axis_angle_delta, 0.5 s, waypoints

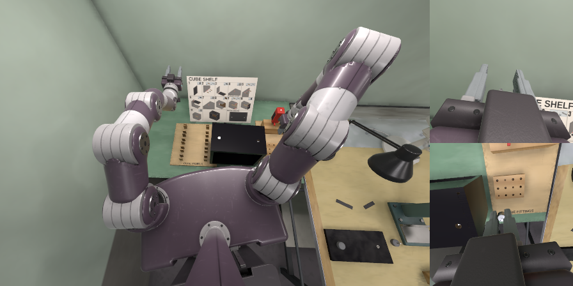R 315 -407 1064, 4 2 -100, -13 -99 -3, 12. L 728 69 1154, 98 -22 2, -21 -98 -5, 48. Base. Camera 3 -12 1753, 41 -7 -91, -18 -98 0

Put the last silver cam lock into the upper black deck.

right position: -1.3 6.1 0.0; rotation: -0.02 -0.02 1.00 52.1; gripper: 0.0
left position: 0.0 0.0 0.0
base: 0.0 0.0 0.0
